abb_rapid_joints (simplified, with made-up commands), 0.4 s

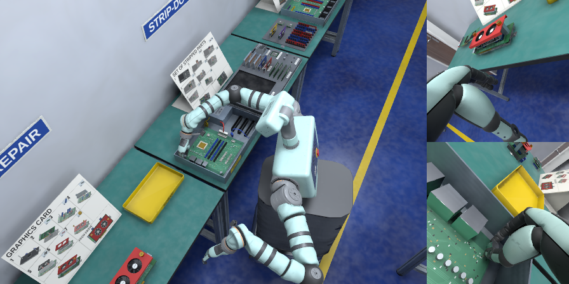R joints 94 43 -71 77 118 -63 -7, 609 -16 27, 0 -1 -100, 29 96 -1, 1, tips 12 30 104, 13 50 105, 6 37 54. L joints -44 68 72 138 100 -96 78, 319 489 113, 0 0 -100, -87 -50 0, 81, tips 13 10 103, 18 -89 104, 3 -90 105. Torso joints 142. Base. Camera 143 913 1511, 19 -57 -80, -97 -23 -6
T_ROB_R: MoveAbsJ [93.6,42.6,-70.9,77.2,117.6,-63.2,-7.0], v10, fine, tool0;
T_ROB_R: g_MoveTo 1.4;
T_ROB_R: Set_thumb [12.4,29.6,104.1];
T_ROB_R: Set_index [13.1,50.2,105.3];
T_ROB_R: Set_middle [5.7,37.1,53.7];
T_ROB_L: MoveAbsJ [-43.5,68.0,72.5,137.8,100.3,-96.1,77.7], v10, fine, tool0;
T_ROB_L: g_MoveTo 80.6;
T_ROB_L: Set_thumb [12.7,10.3,103.3];
T_ROB_L: Set_index [17.8,-89.1,104.3];
T_ROB_L: Set_middle [3.4,-89.5,105.2];
Set_torso [142.1];
Set_base [0.0,0.0,0.0];

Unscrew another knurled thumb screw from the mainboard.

T_ROB_R: MoveAbsJ [94.1,29.1,-62.4,50.0,143.1,-96.7,-44.9], v300, fine, tool0;
T_ROB_R: g_MoveTo 0.2;
T_ROB_R: Set_thumb [13.9,38.9,101.1];
T_ROB_R: Set_index [14.5,40.5,102.4];
T_ROB_R: Set_middle [5.7,37.6,53.1];
T_ROB_L: MoveAbsJ [-43.6,68.0,72.6,137.9,100.3,-96.2,77.7], v10, fine, tool0;
Set_base [0.0,0.1,0.0];
